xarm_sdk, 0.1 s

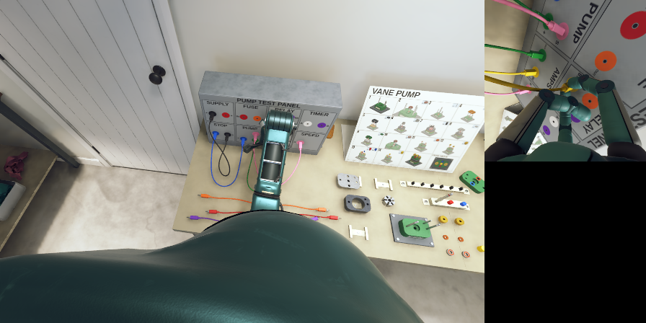R 608 72 1027, 78 12 -62, 61 10 79, 20, tips 0 29 107, 12 7 148, -11 6 148. Base. Head 18 61. Camera 93 21 1688, 47 15 -87, 32 -95 0
arm.set_servo_cartesian([607.8, 72.3, 1027.4, 128.2, 0.0, 99.0])
arm.set_gripper_position(116)
arm.move_thumb(0.0, 28.9, 106.7)
arm.move_index(12.1, 7.0, 148.3)
arm.move_middle(-10.7, 6.2, 147.7)
base.move(0.0, 0.0, 0.0)
head.move(18.4, 60.5)

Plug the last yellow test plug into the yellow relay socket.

arm.set_servo_cartesian([607.1, 72.0, 1027.1, 128.3, 0.0, 99.0])
arm.set_gripper_position(30)
arm.move_thumb(0.0, 29.0, 106.0)
arm.move_index(8.1, 4.5, 141.7)
arm.move_middle(-7.1, 3.9, 141.6)
base.move(0.1, 0.0, 0.0)
head.move(18.3, 60.5)
